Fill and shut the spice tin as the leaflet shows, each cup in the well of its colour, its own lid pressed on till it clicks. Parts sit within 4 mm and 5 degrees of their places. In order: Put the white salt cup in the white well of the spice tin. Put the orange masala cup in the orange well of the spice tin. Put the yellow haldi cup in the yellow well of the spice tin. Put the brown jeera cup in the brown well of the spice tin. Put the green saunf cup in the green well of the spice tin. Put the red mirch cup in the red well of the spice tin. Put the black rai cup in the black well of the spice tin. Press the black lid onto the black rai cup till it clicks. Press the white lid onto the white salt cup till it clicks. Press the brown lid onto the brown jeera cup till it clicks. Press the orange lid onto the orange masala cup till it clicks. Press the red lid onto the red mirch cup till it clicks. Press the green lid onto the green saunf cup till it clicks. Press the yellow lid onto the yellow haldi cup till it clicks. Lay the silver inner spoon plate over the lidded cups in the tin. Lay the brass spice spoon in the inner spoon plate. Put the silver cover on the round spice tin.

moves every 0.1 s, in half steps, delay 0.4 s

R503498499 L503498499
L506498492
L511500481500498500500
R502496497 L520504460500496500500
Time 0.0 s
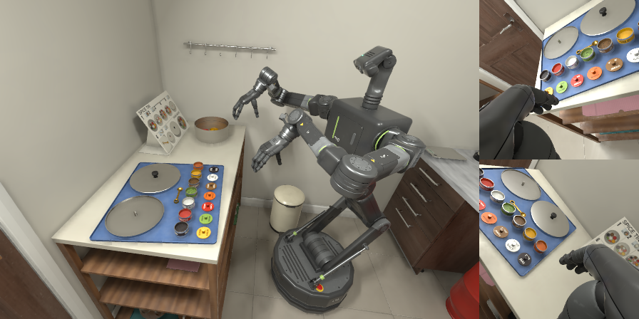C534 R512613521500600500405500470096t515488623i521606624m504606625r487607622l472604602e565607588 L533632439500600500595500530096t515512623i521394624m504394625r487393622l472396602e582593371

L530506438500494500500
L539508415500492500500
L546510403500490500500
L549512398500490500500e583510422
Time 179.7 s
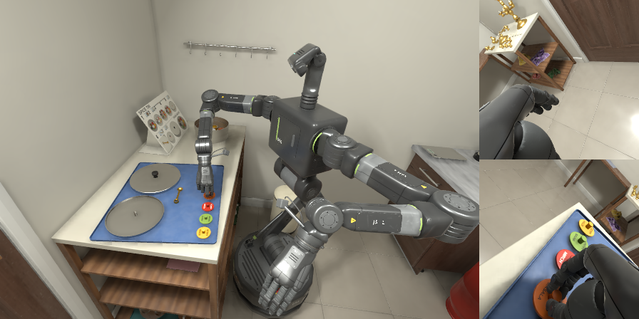C534 R471681446501600500515500401004t515532623i524551624m505551624r491540560l479540555e465602541 L530645323500600500572500570096t515512623i521394624m504394625r487393622l472396602e627596340

R499500504r499501499l500501499
hold
R499500504
Rr500501499l500501499
hold
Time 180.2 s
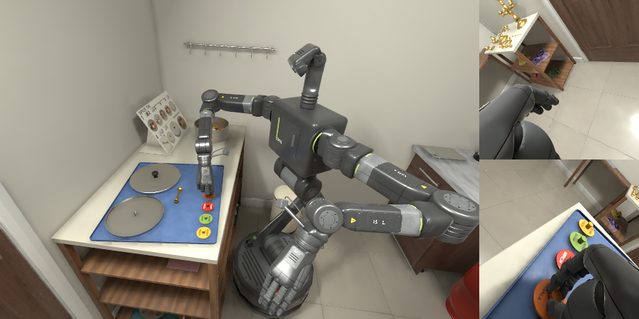C534 R471681446501600500515500401004t515532623i524550625m505551624r491541557l479540552e465602541 L530645323500600500572500570096t515512623i521394624m504394625r487393622l472396602e627596340

hold
R501486503
R501470503
R499440502
R498416506e506454519
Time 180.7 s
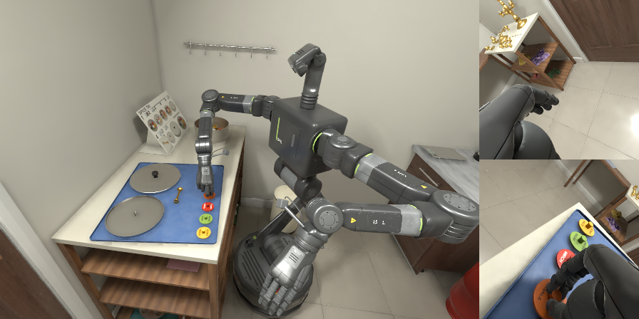C534 R471681446501600500515500401004t515532623i524551625m505551624r490542556l478542551e465602541 L530645323500600500572500570096t515512623i521394624m504394625r487393622l472396602e627596340

R500396517
R501392534500502500500
R501400559500504500500
R500416580500506500500
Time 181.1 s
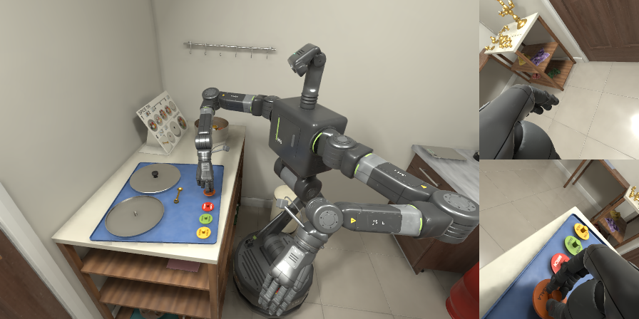C534 R471673447501600500515499401004t515532623i524551625m505551624r490542556l478542551e466600543 L530645323500600500572500570096t515512623i521394624m504394625r487393622l472396602e627596340

R500440602501508498500
R502462613501508498500t501513496i497491496r500501500
R501482618501508498500
R500494619501510498500
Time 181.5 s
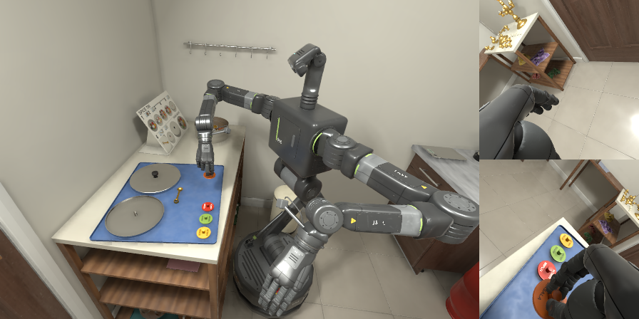C534 R471655452500600499514499401004t515532623i524551625m505551624r490542556l478542551e470591552 L530646322500600500572500570096t515512623i521394624m504394625r487393622l472396602e627596340

R500500624503510499500
R501502622503510499500
R501500622501508498500
R500500619501508498500e614534550
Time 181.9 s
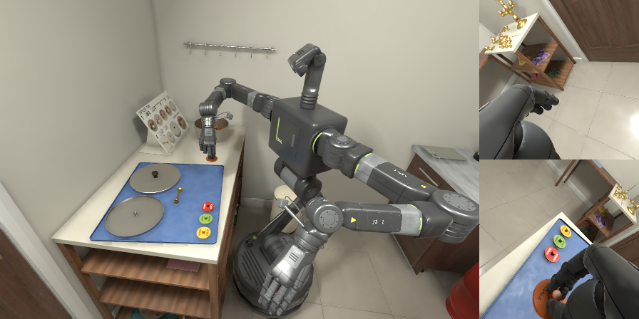C534 R472646476500600499508499400004t515532623i523551625m505551624r490543556l478542551e485592572 L530645323500600500572500570096t515512623i521394624m504394625r487393622l472396602e627596340

R497502620500510500500e610540537
R499502621502510501500
R499502621503510499500
R498502623504508498500
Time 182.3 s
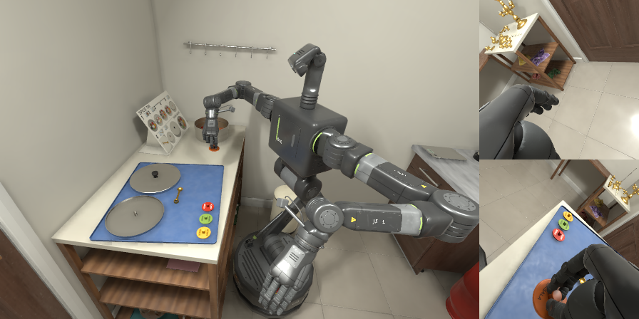C534 R472646500500600499501499400004t515532623i523551625m505551624r490543556l478542551e507598588 L530645323500600500572500570096t515512623i521394624m504394625r487393622l472396602e627596340

R496502621501510498500
R497500620501510498500e567520502
R499500621501510498500e559522499
R500500619501508498500e541518497
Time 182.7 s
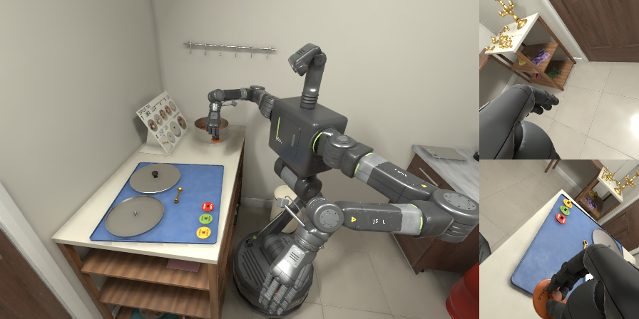C534 R473646524499600499495499400004t515532623i523551625m505551624r490543556l478542551e529606594 L530645323500600500572500570096t515512623i521394624m504394625r487393622l472396602e627596340

R499500621503508499500
R497502620503510499500
R499500621503510499500t500513496m500495498
R499500621501510498500e507498500
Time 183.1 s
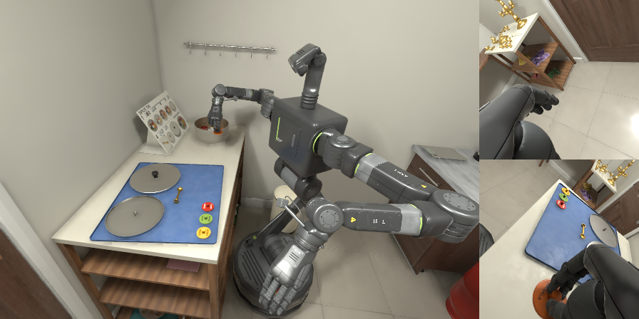C534 R473646544500600499489499401004t515532623i523551625m505551624r490543556l478542551e542610595 L530645323500600500572500570096t515512623i521394624m504394625r487393622l472396602e627596340

R499500621503510499500e497500501
R497500620503510499500
R497500620503510499500
R498504615503508499500
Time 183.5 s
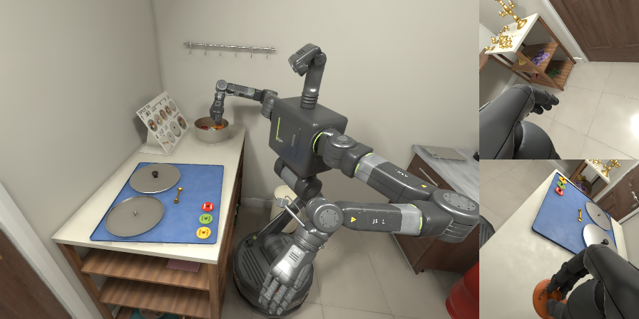C534 R473646568500600499483499401004t515532623i523551625m505551624r490543556l478542551e548611595 L530645323500600500572500570096t515512623i521394624m504394625r487393622l472396602e627596340

R498516608503508499500
R498526594504506498500
R498530559502504497500
R498528530
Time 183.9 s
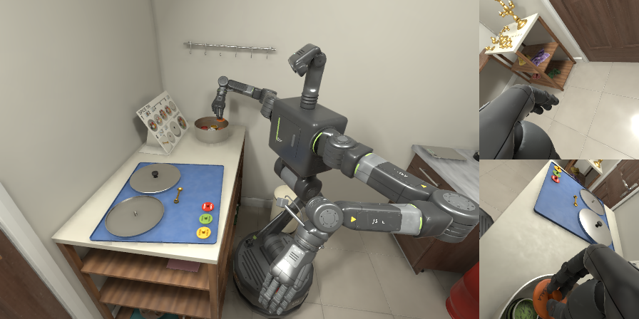C534 R473646592499600499476499403004t514532623i523551625m506551624r490543556l478542551e547610595 L530645323500600500572500570096t515512623i521394624m504394625r487393622l472396602e627596340

R499518509503502499500
R497506501
hold
hold
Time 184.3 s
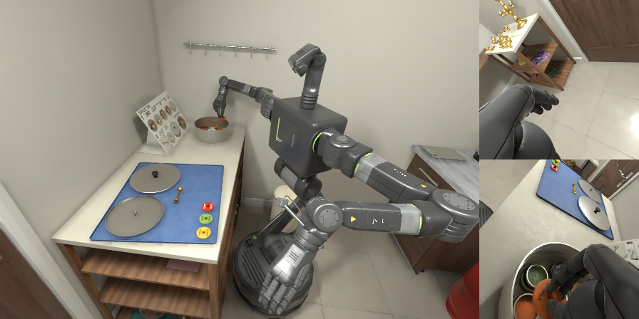C534 R474651611500600498472499404004t514532623i523551625m506551624r490543556l478542551e540608595 L530645323500600500572500570096t515512623i521394624m504394625r487393622l472396602e627596340

R498498499
hold
hold
R498498496
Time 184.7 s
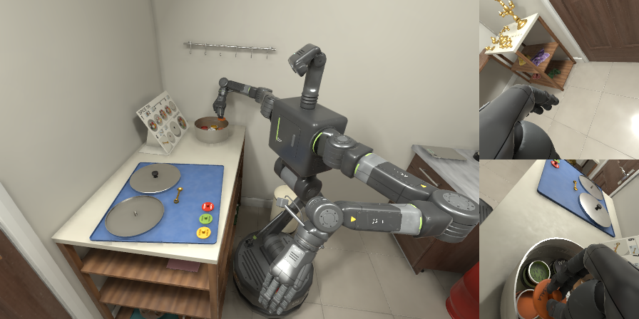C534 R474653612500600500471500404004t514532623i523551625m506551624r490543556l478542551e540608595 L530645323500600500572500570096t515512623i521394624m504394625r487393622l472396602e627596340

R499496494
hold
R499498497
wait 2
R498508496
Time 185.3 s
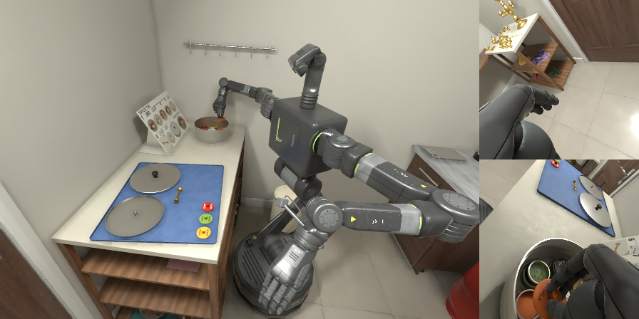C534 R474653611500600500471500404004t514532623i523551625m506551624r490543556l478542551e540608595 L530645323500600500572500570096t515512623i521394624m504394625r487393622l472396602e627596340

R496520495
R496542495
R498558496
R499570497
R498570499
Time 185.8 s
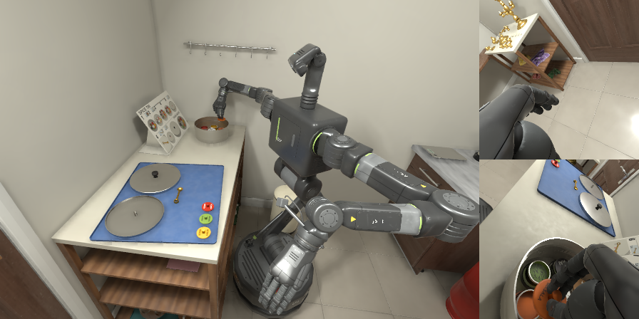C534 R473654611500600500471500404004t514532623i523551625m506551624r490543556l478542551e540608595 L530645323500600500572500570096t515512623i521394624m504394625r487393622l472396602e627596340

R498558499
R498542499
R499528497
R498524499
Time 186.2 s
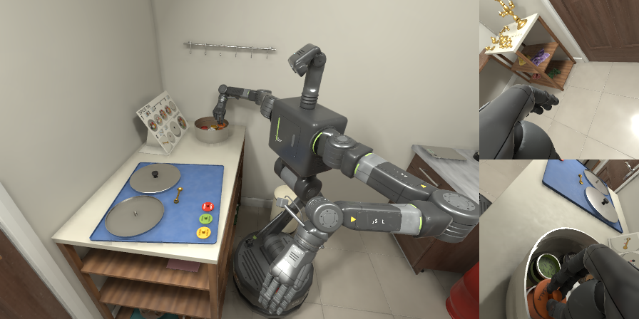C534 R473666611500600500471500404004t514532623i523551625m506551624r490543556l478542551e540611595 L530645323500600500572500570096t515512623i521394624m504394625r487393622l472396602e627596340

R499524502t502515496i498493498m500494497
R499524502
hold
hold
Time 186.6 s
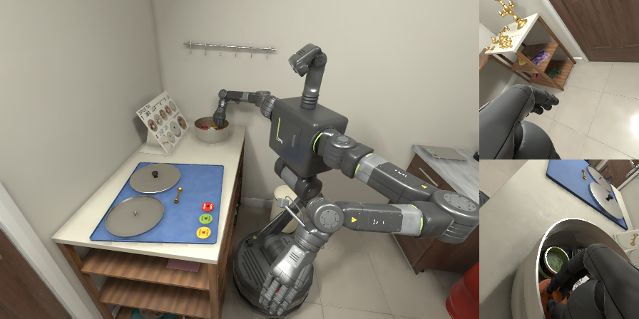C534 R473672610500600500471500404004t514531623i523550624m506550624r490543556l478542551e539613595 L531645323500600500572500570096t515512623i521394624m504394625r487393622l472396602e627596340

hold
R499518504
R499510504
R499504504
R499498502t502511497i499496498m500496498
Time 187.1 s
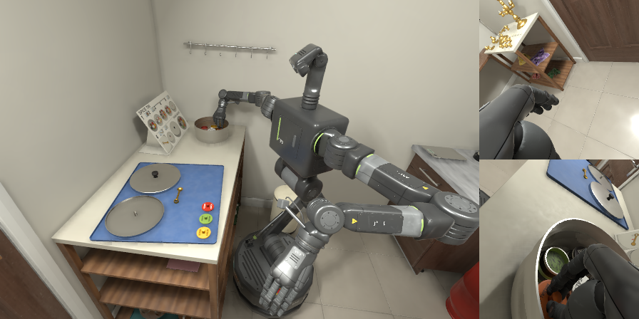C534 R473672610500600500471500404004t514530624i523548625m506550624r490543556l478542551e538613595 L531646322500600500572500570096t515512623i521394624m504394625r487393622l472396602e627596340

R499496502t500503499i500498499m500498499
Rt500499500i500499500m500500499
Rt500498500i499500500m500501500
Rt500498500i499501500m500502500
Rt500498500i500503500m500502500
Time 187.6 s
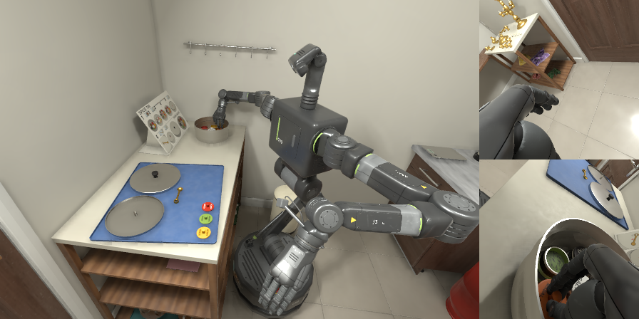C534 R473672610500600500471500404004t514531624i523550625m506551625r490543556l478542551e539613595 L530645323500600500572500570096t515512623i521394624m504394625r487393622l472396602e627597340

Rt500495500i500508500m500507500r500499501l500499501
Rt501494500i501516499m500515500r500500503l501497503
Rt501497500i500513500m500513500r500499504l500498505
Rt501501500m500507500r500499503
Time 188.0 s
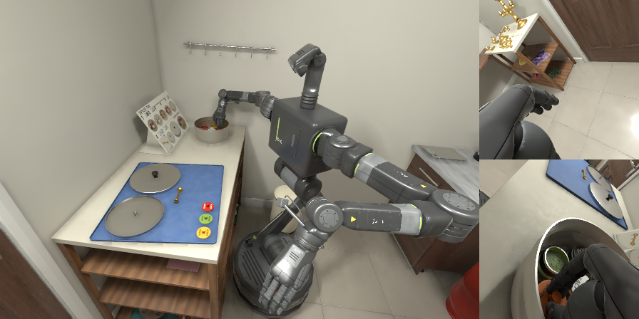C534 R473672611500600500471500404009t514528624i523551625m506553625r490543556l478542551e539613595 L530645323500600500572500570096t515512623i521394624m504394625r487393622l472396602e627596340

Rt500503501i500502501m500501501r500497504l500500502
Rt500504500r500498504l501500502
R500498500t500503500r500498503
R501498503r500500502l500500502
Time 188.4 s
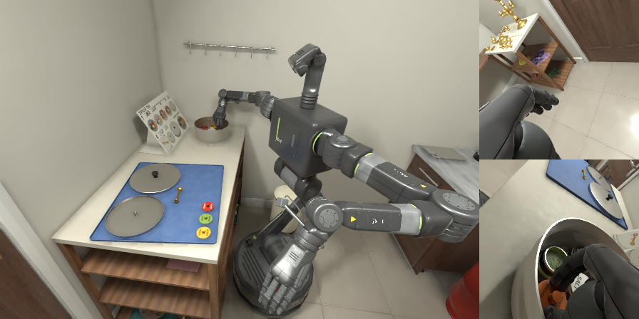C534 R473672611500600500471500404027t515523624i523565625m506566625r490543559l479539554e539613595 L530645323500600500572500570096t515512623i521394624m504394625r487393622l472396602e627596340

Rr500500502l500500502
R499498502
R499500502l500500502
hold
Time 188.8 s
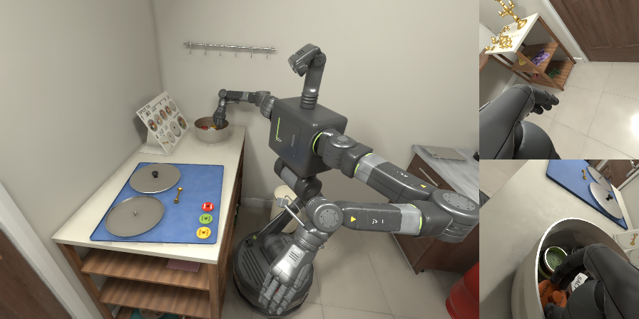C534 R473672611500600500471500404025t515526624i523567626m506567626r490540564l479539557e539613595 L530645323500600500572500570096t515512623i521394624m504394625r487393622l472396602e627596340

hold
hold
R498486499
R499468497i501499499
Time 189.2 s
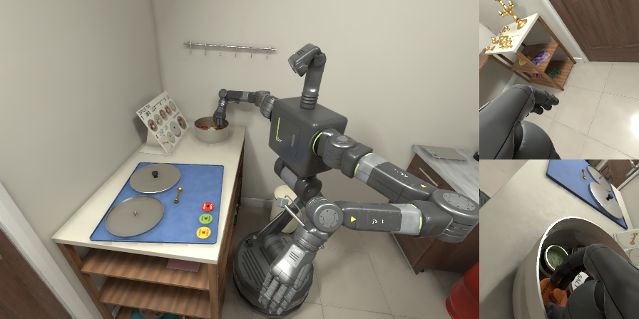C534 R473672612500600500471500404025t515527624i523567626m506567626r490540565l479539559e538613595 L530645323500600500572500570096t515512623i521394624m504394625r487393622l472396602e627596340

R499438497
R499416494t500498500i500502500m500502500e510484502
R491404474e514488500
R482410446500502500500
R473440416500504500500
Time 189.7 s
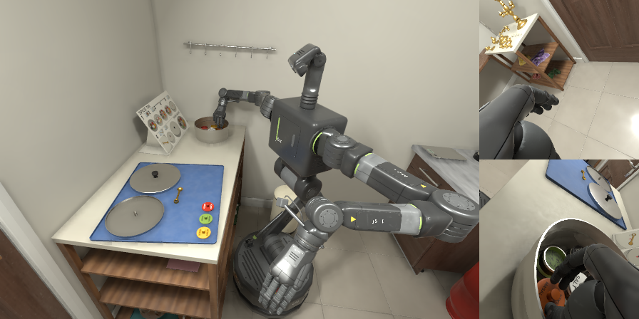C534 R473670612500600500471500404024t515527624i524566625m506567626r490540565l478539560e539612595 L530645323500600500572500570096t515512623i521394624m504394625r487393622l472396602e627596340

R465470396500506500500
R462492383498506499500
R460498382498506499500
R462500383498506499500
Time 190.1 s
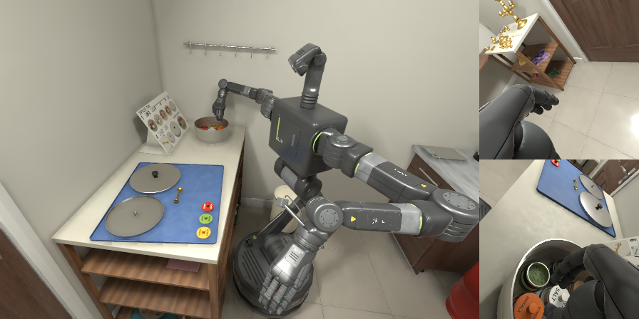C534 R473655609500600500471500404028t515525624i524568625m506568626r490540565l478539560e541609595 L530645323500600500572500570096t515512623i521394624m504394625r487393622l472396602e627596340

R462500383499506502500
R463500382499506502500
R463498382499506502500e471498499
R467500380497508501500e462496498
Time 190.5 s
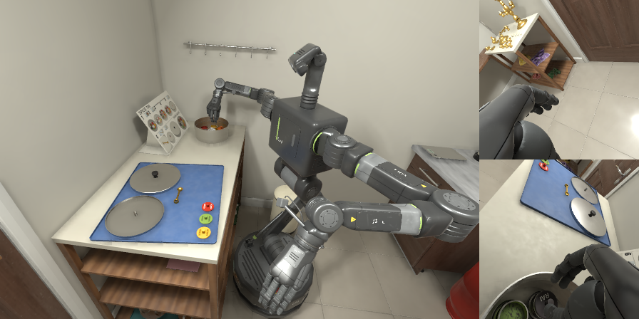C534 R465649586500600500467500406028t515525624i524568625m506569626r490540565l478539560e543609595 L530645323500600500572500570096t515512623i521394624m504394625r487393622l472396602e627596340

R471500377499508502500e462492498
R479500379500506500500e458486498
R485498378500506500500e450484495
R491500377497506501500
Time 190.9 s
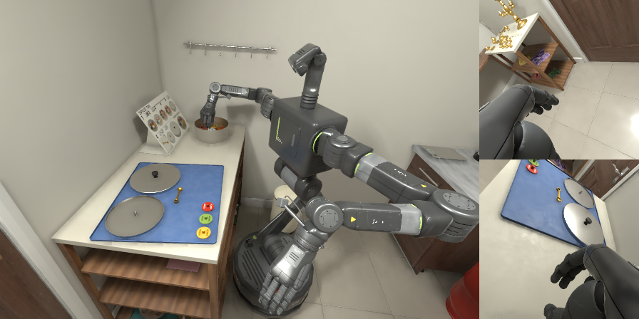C534 R458649563500600501463501407028t515525624i524568625m506569626r490540565l478539560e539608595 L530645323500600500572500570096t515512623i521394624m504394625r487393622l472396602e627596340

R494498379499506502500
R498500380500506500500
R498500377500506500500
R498500377497508501500
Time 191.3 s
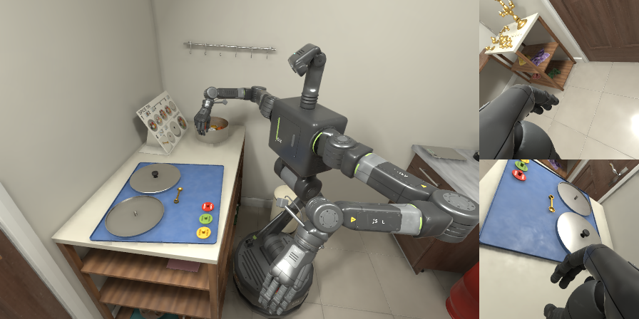C534 R454649539501600501459501409028t515525624i524568625m506569626r490540565l478539560e530606595 L530645323500600500572500570096t515512623i521394624m504394625r487393622l472396602e627596340

R498500380497508501500
R504500379499506502500
R508498379500506500500
R515498379500506500500e403474436
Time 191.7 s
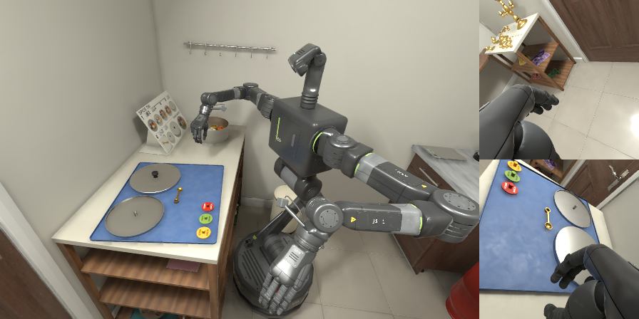C534 R453649515500600501455501411028t515525624i524568625m506569626r490540565l478539560e516601592 L530645323500600500572500570096t515512623i521394624m504394625r487393622l472396602e627596340

R521498381497508501500e406470425 Le499494502
R528500383497506501500e413470418
R532500383500506500500
R535502383500506500500
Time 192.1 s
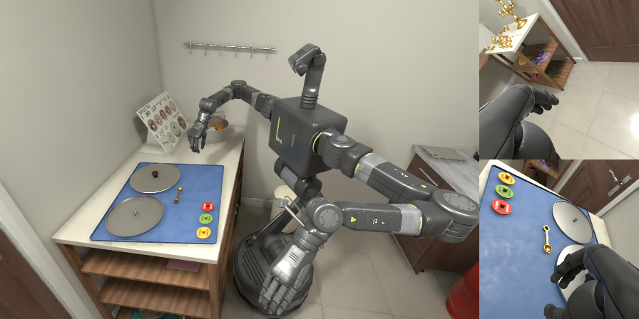C534 R454649492500600501451501413028t515525624i524568625m506569626r490540565l478539560e498596583 L530645323500600500572500570096t515512623i521394624m504394625r487393622l472396602e627596340

R535502383500508500500
R534512387498508499500
R533522389498506499500e442502373
R531538395497506501500 Le500496500
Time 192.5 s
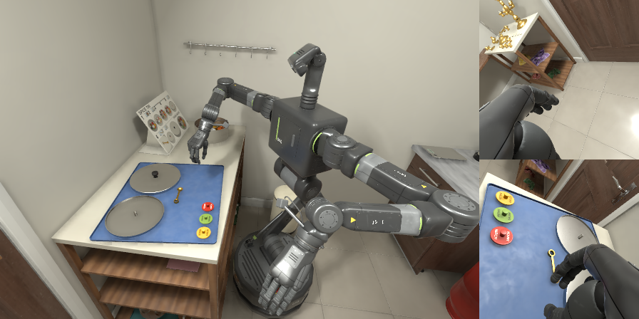C534 R459649468500600500448500415028t515525624i524568625m506569626r490540565l478539560e480591566 L530646323500600500572500570096t515512623i521394624m504394625r487393622l472396602e627596340

R530554404499506502500
R524570424
R514580451500502500500
R506568477
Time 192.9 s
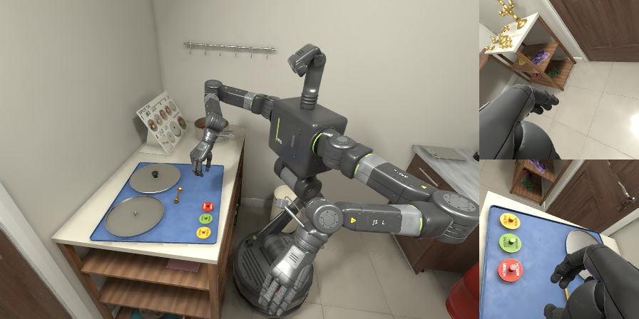C534 R466651445501600500444501417028t515525624i524568625m506569626r490540565l478539560e466590542 L530645323500600500572500570096t515512623i521394624m504394625r487393622l472396602e627597340

R502544494
R501522503
hold
hold
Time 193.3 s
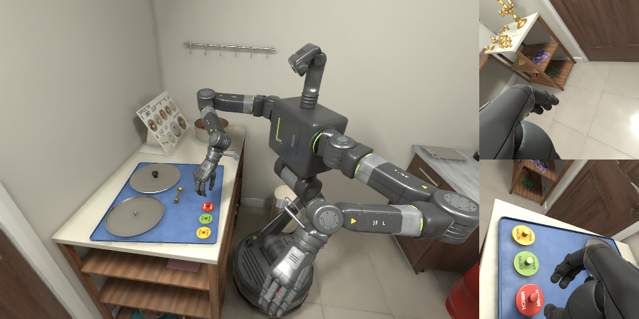C534 R471663430500600501442500419028t515525624i524568625m506569626r490540565l478539560e461597522 L530646322500600500572500570096t515512623i521394624m504394625r487393622l472396602e627596340

hold
hold
hold
R499498504
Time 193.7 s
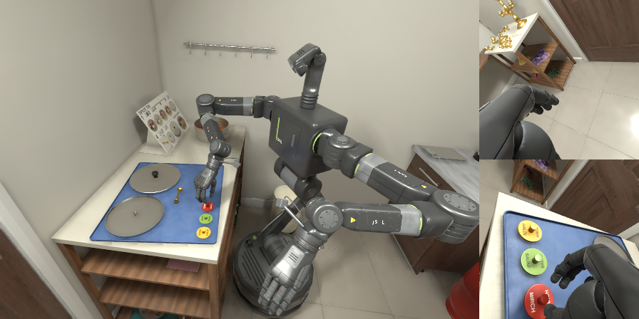C534 R471671428500600500442500419028t515525624i524568625m506569626r490540565l478539560e461602521 L530645323500600500572500570096t515512623i521394624m504394625r487393622l472396602e627596340

R501498506
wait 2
R499500502
hold
R499504502
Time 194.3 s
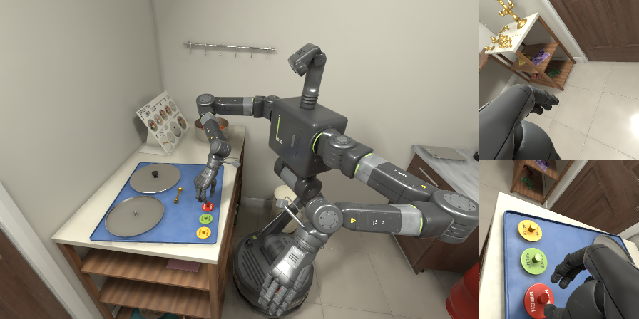C534 R472671428500600500442500419028t515525624i524568625m506569626r490540565l478539560e461602521 L530645323500600500572500570096t515512623i521394624m504394625r487393622l472396602e627596340

R499512504
R499526504
R499540504
R499544502e501524496
R499534502e502520494
R499520502e501512496
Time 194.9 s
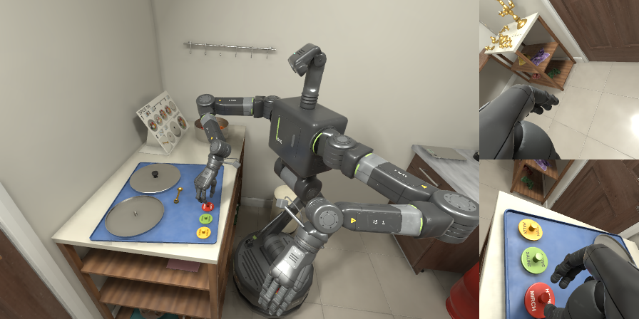C534 R472672428500600500442500419028t515525624i524568625m506569626r490540565l478539560e461602521 L530645323500600500572500570096t515512623i521394624m504394625r487393622l472396602e627596340

Re501506498
hold
hold
Rt500505500i500495500m500495500
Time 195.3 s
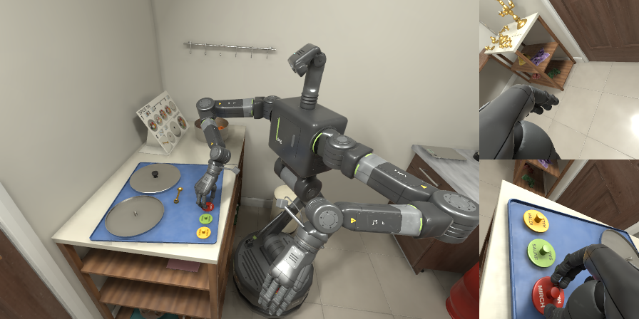C534 R471679428500600500442500419028t515525624i524568625m506569626r490540565l478539560e461607520 L530646323500600500572500570096t515512623i521394624m504394625r487393622l472396602e627596340

hold
Rt500501500i500494500m500495500
Rt500499500i500494500m500495500
Ri500494500m500495500
